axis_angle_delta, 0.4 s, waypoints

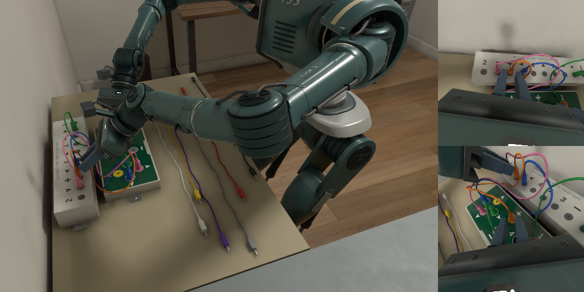R 538 -37 73, 38 67 -64, 87 -50 0, 18. L 614 73 96, 72 -13 -68, -18 -98 -1, 18. Base. Camera 540 736 634, -27 -72 -64, -94 35 -1

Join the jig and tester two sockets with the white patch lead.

right position: -3.2 -5.0 5.3; rotation: -0.94 0.24 0.26 23.1
left position: -5.6 4.3 5.4; rotation: 0.65 0.56 -0.51 26.6
base: 0.0 0.0 0.0
